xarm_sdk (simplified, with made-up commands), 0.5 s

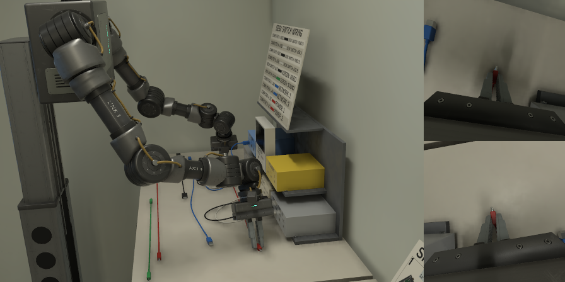R 533 -311 815, 6 -42 -91, -99 -13 0, 10. L 533 427 815, 0 42 -91, 100 -1 0, 10. Base. Camera 306 -1466 1486, 9 95 -29, 99 -11 -5
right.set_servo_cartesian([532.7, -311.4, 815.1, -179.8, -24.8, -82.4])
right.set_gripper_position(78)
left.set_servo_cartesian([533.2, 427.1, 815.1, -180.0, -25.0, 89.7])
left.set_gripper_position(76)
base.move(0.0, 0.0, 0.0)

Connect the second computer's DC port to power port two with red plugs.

right.set_servo_cartesian([531.8, -302.8, 834.1, -179.8, -24.8, -82.4])
right.set_gripper_position(1)
left.set_servo_cartesian([532.9, 417.8, 833.5, -179.9, -25.0, 89.7])
left.set_gripper_position(0)
base.move(-0.2, 0.0, 0.0)
